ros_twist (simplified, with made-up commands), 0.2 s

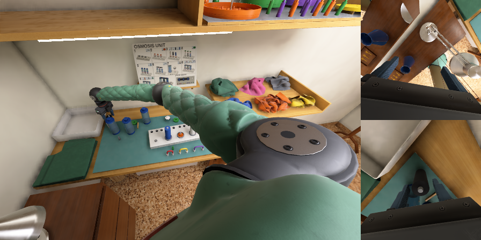R 1009 -149 104, 0 0 -100, 45 -90 0, 60. L 471 496 513, 0 0 -100, 0 -100 0, 110. Base. Head -43 46. Camera 124 -49 835, 50 -47 -73, -68 -73 1

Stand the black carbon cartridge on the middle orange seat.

right_twist: {linear: {x: 0.000, y: -0.001, z: -0.015}, angular: {x: 0.00, y: 0.00, z: 0.00}}
right_gripper: {position: 0.060}
left_twist: {linear: {x: 0.000, y: 0.000, z: 0.000}, angular: {x: 0.00, y: 0.00, z: 0.00}}
left_gripper: {position: 0.110}
cmd_vel: {linear: {x: 0.000, y: 0.000}, angular: {z: 0.00}}
head: {pan: 0.00, tilt: 0.00}
